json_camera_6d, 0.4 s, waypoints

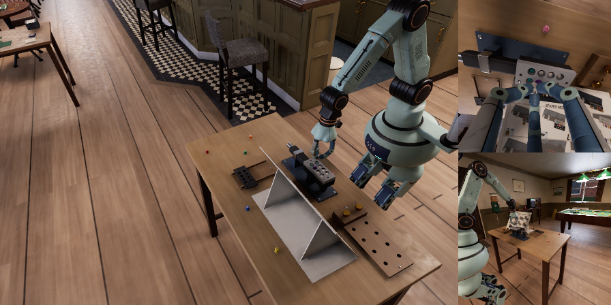R 357 11 1204, -4 80 60, 14 60 -79, 5, tips 0 -11 145, 10 6 146, -8 4 145. Base. Camera 1003, -8 -74 -67
{"arm": {"position": [0.357, 0.011, 1.204], "rotation": [0.990, -0.047, 0.135, 0.136, 0.597, -0.791], "gripper": 0.005, "thumb": [0.000, -0.011, 0.145], "index": [0.010, 0.006, 0.146], "middle": [-0.008, 0.004, 0.145]}, "base": [0.000, 0.000, 0.000]}

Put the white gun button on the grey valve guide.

{"arm": {"position": [0.341, 0.029, 1.221], "rotation": [0.973, -0.085, 0.215, 0.225, 0.573, -0.788], "gripper": 0.000, "thumb": [0.000, -0.007, 0.143], "index": [0.005, 0.002, 0.142], "middle": [-0.005, 0.002, 0.143]}, "base": [0.000, 0.000, 0.000]}
